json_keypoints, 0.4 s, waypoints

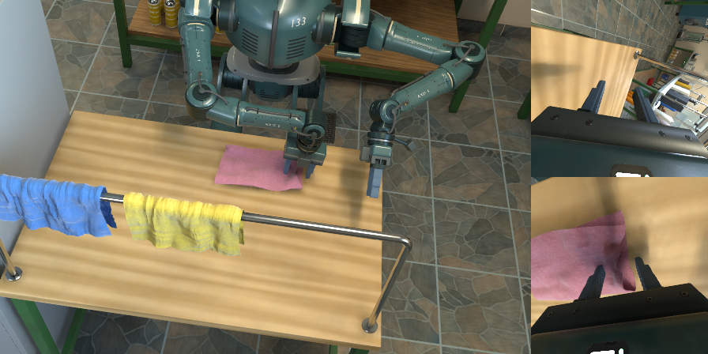R 361 115 820, -1 -11 -99, -1 99 -11, 54. L 506 305 956, 76 -1 -65, 65 -1 76, 49. Base. Camera 1475 49 2210, -61 -1 -79, -11 99 7
{"right": {"points": [362.1, 128.4, 939.1, 361.4, 78.1, 824.1, 361.0, 151.5, 815.7]}, "left": {"points": [414.7, 306.4, 1033.9, 528.5, 305.1, 982.4, 483.5, 305.4, 929.7]}, "base": [0.0, 0.0, 0.000]}

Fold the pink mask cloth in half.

{"right": {"points": [362.0, 127.2, 932.1, 361.4, 77.0, 817.0, 360.9, 150.4, 808.7]}}
